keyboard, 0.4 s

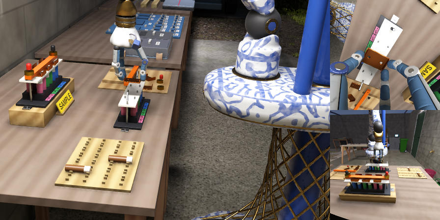R -101 414 1254, 0 100 1, -99 0 10, 39, tips 0 -55 152, 12 7 150, -12 7 150. Base. Camera 557, 2 39 92, 100 -5 0

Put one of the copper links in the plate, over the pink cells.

> a6 f32 s21 q1 x15
